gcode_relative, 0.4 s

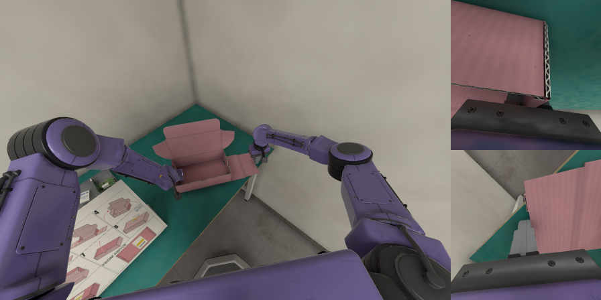R 589 -256 812, 0 0 -100, -10 99 0, 0. L 555 167 826, 52 5 -85, -10 100 0, 13. Base. Head -9 52. Camera 122 -13 1536, 61 -10 -78, -16 -99 0

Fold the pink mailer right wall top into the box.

T1 G91 G1 X-0.4 Y2.9 Z15.1
T2 G91 G1 X0.0 Y0.0 Z0.0 A0.0 B0.0 C0.0 S0.1
